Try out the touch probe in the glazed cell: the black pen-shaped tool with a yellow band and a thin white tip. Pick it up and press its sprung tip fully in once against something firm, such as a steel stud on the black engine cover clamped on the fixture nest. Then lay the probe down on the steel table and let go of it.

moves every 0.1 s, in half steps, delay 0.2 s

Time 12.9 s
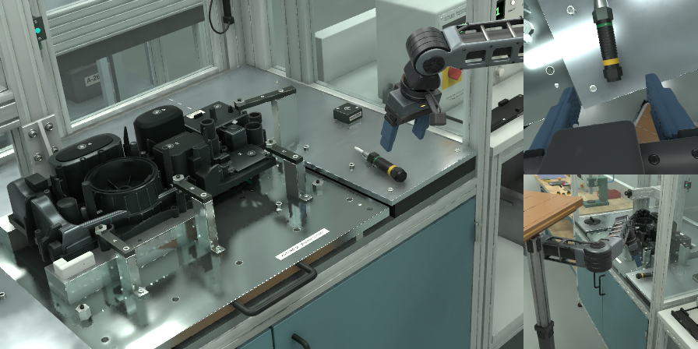C530 R552710640482594530586500551073e653657626

hold
hold
hold
hold
hold
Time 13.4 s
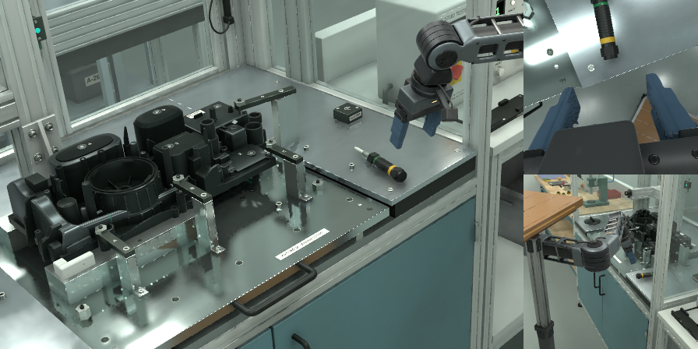C530 R556707635482594529586500551073e656655625

hold
R504496499
hold
hold
hold
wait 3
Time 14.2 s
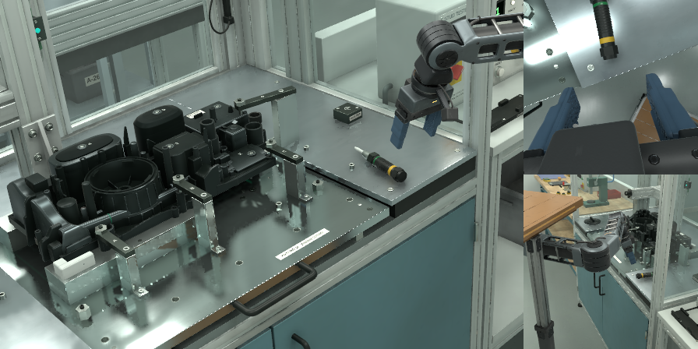C530 R556707635482594529586500551073e656655625

hold
hold
hold
hold
hold
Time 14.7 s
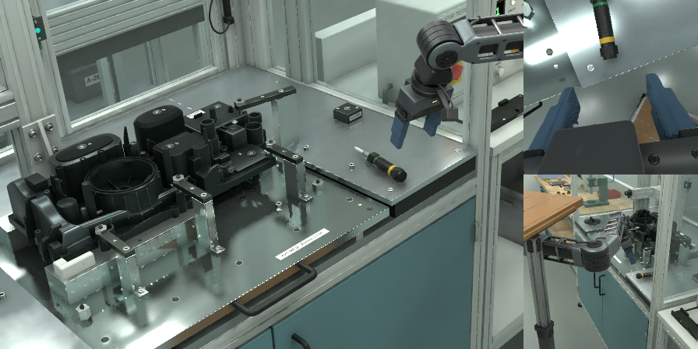C530 R556707635482594529586500551073e656655625

done
